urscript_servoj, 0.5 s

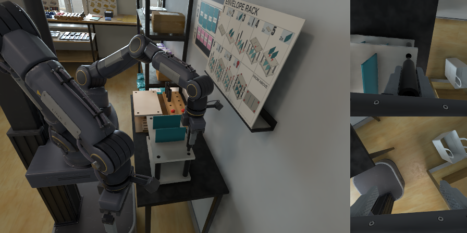R joints 39 -10 -11 121 -18 54 -22, 208 -451 241, 0 0 -100, -33 -94 0, 110. L joints -40 68 20 47 -32 84 60, 464 -211 254, 0 0 -100, 2 -100 0, 25. Torso joints 516. Base. Camera 250 -751 772, 21 78 -59, 98 -19 9
servoj([0.6874, -0.1752, -0.1848, 2.1103, -0.3103, 0.9489, -0.3903]) # right
rq_move(0) # right
servoj([-0.6973, 1.1871, 0.3552, 0.8213, -0.5540, 1.4738, 1.0395]) # left
rq_move(198) # left
set_torso([0.516])
set_base([0.000, 0.000, 0.0000])

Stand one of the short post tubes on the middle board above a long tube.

servoj([0.6873, -0.1764, -0.1846, 2.1099, -0.3102, 0.9505, -0.3904]) # right
servoj([-0.6727, 1.2156, 0.3477, 0.8832, -0.5731, 1.3816, 1.0556]) # left
rq_move(208) # left
set_base([0.000, 0.000, 0.0001])
